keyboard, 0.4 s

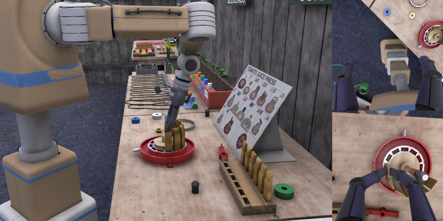R -2 403 1043, -30 95 0, -8 -2 100, 0, tips 0 -9 145, 0 8 146. L -263 112 1335, 0 100 0, 76 0 -65, 126, tips 0 75 146, 0 -74 147. Base. Camera 533, -1 31 95, 100 2 0

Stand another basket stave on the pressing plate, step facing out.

R> f10 x1 thumb 0 -5 3 index 0 7 6
